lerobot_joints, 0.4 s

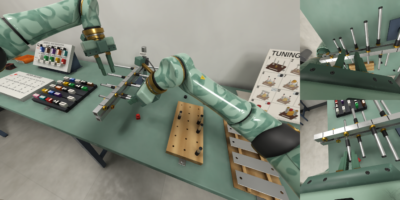R joints 87 2 -65 91 -129 82 -29, 490 182 142, 3 70 -72, 100 -5 0, 9. L joints 125 49 -97 75 -111 128 -139, 566 319 203, -13 -21 -97, 85 -53 -1, 28. Torso joints 194. Base. Head 17 43. Camera 213 24 431, 70 22 -68, 29 -96 0
{"right_j1.pos": 87.1, "right_j2.pos": 1.5, "right_j3.pos": -65.0, "right_j4.pos": 90.9, "right_j5.pos": -128.5, "right_j6.pos": 82.4, "right_j7.pos": -29.4, "right_grip.pos": 9, "left_j1.pos": 125.2, "left_j2.pos": 49.3, "left_j3.pos": -97.0, "left_j4.pos": 75.1, "left_j5.pos": -111.1, "left_j6.pos": 128.4, "left_j7.pos": -138.7, "left_grip.pos": 25, "t1.pos": 194.1, "forward.pos": 0.0, "left.pos": 0.0, "turn_left.pos": 0.0, "pan.pos": 17.1, "tilt.pos": 43.0}

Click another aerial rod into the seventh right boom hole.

{"right_j1.pos": 87.2, "right_j2.pos": -2.9, "right_j3.pos": -64.8, "right_j4.pos": 86.1, "right_j5.pos": -130.0, "right_j6.pos": 82.3, "right_j7.pos": -30.2, "right_grip.pos": 0, "left_j1.pos": 125.1, "left_j2.pos": 49.3, "left_j3.pos": -97.1, "left_j4.pos": 75.0, "left_j5.pos": -111.1, "left_j6.pos": 128.4, "left_j7.pos": -138.8, "left_grip.pos": 25, "t1.pos": 194.5, "forward.pos": 0.0, "left.pos": -0.2, "turn_left.pos": 0.0, "pan.pos": 17.2, "tilt.pos": 42.9}
